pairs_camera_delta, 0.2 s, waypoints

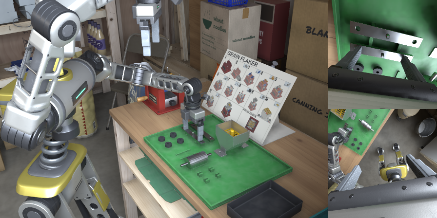R -35 -186 1000, 5 88 48, -18 48 -86, 110. L 121 97 1450, 5 88 48, 49 39 -78, 96. Base. Camera 817, -5 -88 -48

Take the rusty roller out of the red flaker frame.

L: position x=+0 y=-3 z=-1
